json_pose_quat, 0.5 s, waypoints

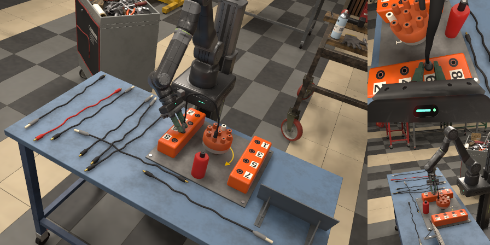R 495 107 90, 7 65 -75, 99 -11 0, 25. Base. Camera 1569 529 1028, -73 -29 -62, -46 88 14
{"arm": {"position": [0.495, 0.107, 0.090], "rotation": [0.235, -0.696, -0.626, -0.261], "gripper": 0.025}, "base": [0.000, 0.000, 0.000]}

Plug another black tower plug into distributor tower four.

{"arm": {"position": [0.508, 0.055, 0.155], "rotation": [0.237, -0.694, -0.628, -0.261], "gripper": 0.040}, "base": [0.000, 0.000, -0.001]}
